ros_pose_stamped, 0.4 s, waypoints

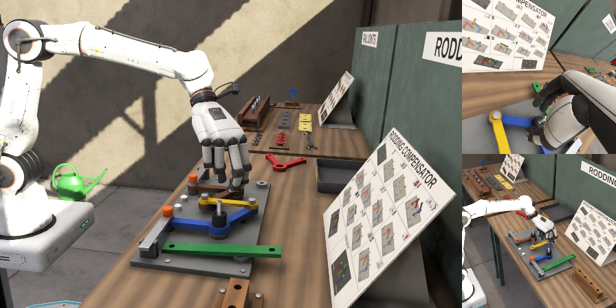R 669 -39 990, 4 -1 -100, 61 -79 3, 46, tips 21 33 176, 34 100 178, 9 100 178, -14 57 94, -30 56 85. Base. Camera 796 -900 1341, -13 94 -31, 99 15 2
pose: {position: {x: 0.6693, y: -0.0394, z: 0.9901}, orientation: {x: 0.947, y: 0.321, z: 0.017, w: 0.011}}
gripper: {position: 0.0457}
thumb: {thumb_x: 0.0209, thumb_y: 0.0333, thumb_z: 0.1764}
index: {index_x: 0.0337, index_y: 0.1004, index_z: 0.1781}
middle: {middle_x: 0.0088, middle_y: 0.1002, middle_z: 0.1779}
ring: {ring_x: -0.0138, ring_y: 0.0571, ring_z: 0.0937}
little: {little_x: -0.0303, little_y: 0.0555, little_z: 0.0845}
base: {forward: 0.0000, left: 0.0000, turn_left: 0.000}

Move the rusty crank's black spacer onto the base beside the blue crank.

pose: {position: {x: 0.6662, y: 0.0523, z: 0.9896}, orientation: {x: 0.850, y: 0.526, z: 0.011, w: 0.006}}
gripper: {position: 0.0459}
thumb: {thumb_x: 0.0211, thumb_y: 0.0332, thumb_z: 0.1764}
index: {index_x: 0.0337, index_y: 0.1005, index_z: 0.1780}
middle: {middle_x: 0.0088, middle_y: 0.1007, middle_z: 0.1779}
ring: {ring_x: -0.0139, ring_y: 0.0571, ring_z: 0.0937}
little: {little_x: -0.0305, little_y: 0.0554, little_z: 0.0847}
base: {forward: 0.0001, left: -0.0001, turn_left: 0.000}
